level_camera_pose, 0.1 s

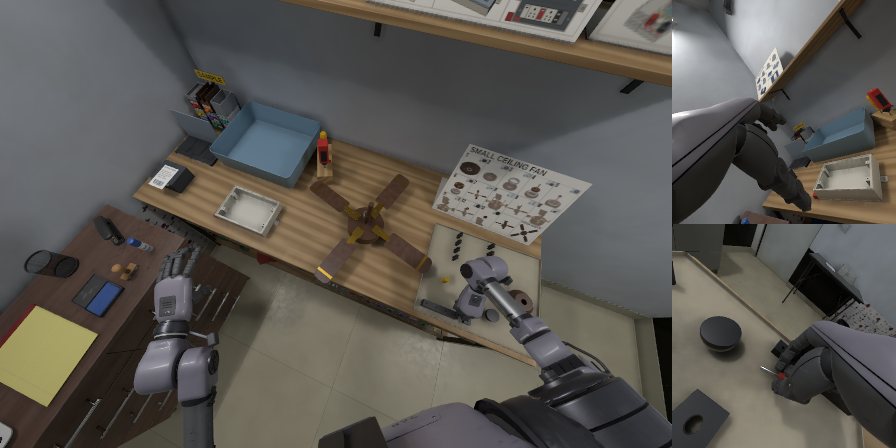R 479 895 55, 4 100 1, -26 2 -97, 12, tips 15 33 124, 22 61 126, 5 60 125, -11 40 66, -27 38 59. L -355 587 128, -10 71 70, 10 71 -70, 96, tips 15 12 123, 26 -105 124, 5 -106 125, -16 -106 122, -40 -102 103. Base. Head -18 66. Camera 915, 0 91 41, 100 0 0
R620724264504600501474502403012t500500500i500500500m500500500r500500500l500500500 L411647282490571570510571430096t500500500i500500500m500500500r500500500l500500500 B500500500 E500500

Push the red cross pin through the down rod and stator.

R620724264504600501474502403003t500504500i499493499m500495500r500500499 E501500
